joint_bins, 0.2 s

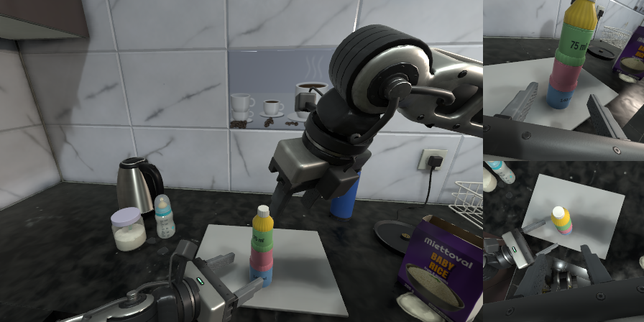R joints 129 62 -91 131 -77 93 67, 357 -208 264, 42 2 -91, 6 -100 0, 52. L joints 67 23 -94 107 5 -18 -116, 424 -149 78, 35 -90 -25, -93 -36 0, 75. Torso joints 347. Base. Camera 127 -33 440, 88 -34 -35, -36 -93 0

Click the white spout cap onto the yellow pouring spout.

done
